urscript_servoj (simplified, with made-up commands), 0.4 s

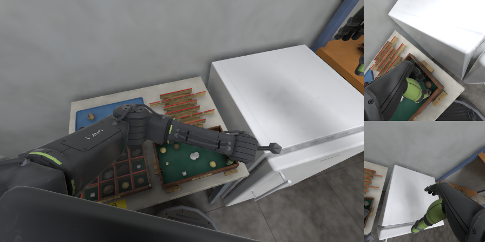R joints 95 58 -59 112 -104 98 -131, 471 -260 442, 0 0 -100, 100 0 0, 96, tips 15 -12 123, 21 106 124, 4 106 125, -13 107 122, -28 104 102. L joints 56 -2 -95 86 32 -91 105, 376 -104 29, -21 -4 -98, -96 -21 21, 9, tips 15 -27 124, 16 -59 126, 7 -44 72, -9 -41 64, -21 -39 58. Torso joints 462. Base. Head 12 56. Camera 93 11 658, 54 11 -83, 20 -98 0
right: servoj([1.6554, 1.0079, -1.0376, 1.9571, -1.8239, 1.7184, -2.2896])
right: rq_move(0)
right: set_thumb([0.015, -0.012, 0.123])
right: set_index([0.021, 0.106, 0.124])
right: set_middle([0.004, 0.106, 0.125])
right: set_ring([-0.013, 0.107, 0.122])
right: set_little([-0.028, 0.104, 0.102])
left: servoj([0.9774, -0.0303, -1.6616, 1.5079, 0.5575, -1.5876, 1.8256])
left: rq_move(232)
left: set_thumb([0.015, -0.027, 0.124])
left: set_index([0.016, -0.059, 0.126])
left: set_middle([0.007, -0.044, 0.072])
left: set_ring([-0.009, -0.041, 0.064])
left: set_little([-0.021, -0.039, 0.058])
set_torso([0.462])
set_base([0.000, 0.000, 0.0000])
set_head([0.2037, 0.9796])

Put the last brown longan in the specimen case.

right: servoj([1.6530, 1.0101, -1.0378, 1.9565, -1.8244, 1.7154, -2.2920])
left: servoj([0.9483, -0.0277, -1.6489, 1.4956, 0.5229, -1.5807, 1.8104])
left: rq_move(255)
left: set_thumb([0.015, -0.031, 0.125])
left: set_index([0.016, -0.056, 0.126])
left: set_middle([0.007, -0.044, 0.071])
set_base([0.000, 0.000, -0.0006])
